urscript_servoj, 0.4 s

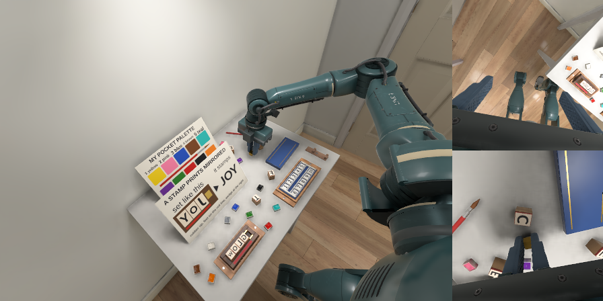R joints 95 88 -107 104 -90 75 -48, 374 -461 23, 4 7 -100, -90 44 -1, 13. L joints 118 39 -93 108 -65 97 -110, 394 134 252, 0 0 -100, 0 -100 0, 110. Torso joints 322. Base. Camera 291 24 623, 23 -59 -77, -96 -26 -8
servoj([1.6586, 1.5399, -1.8719, 1.8200, -1.5670, 1.3078, -0.8393]) # right
rq_move(225) # right
servoj([2.0522, 0.6734, -1.6187, 1.8783, -1.1341, 1.6957, -1.9180]) # left
rq_move(0) # left
set_torso([0.322])
set_base([0.000, 0.000, 0.0000])

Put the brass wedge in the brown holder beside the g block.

servoj([1.6895, 1.5494, -1.8259, 1.8744, -1.5584, 1.3816, -0.7926]) # right
rq_move(255) # right
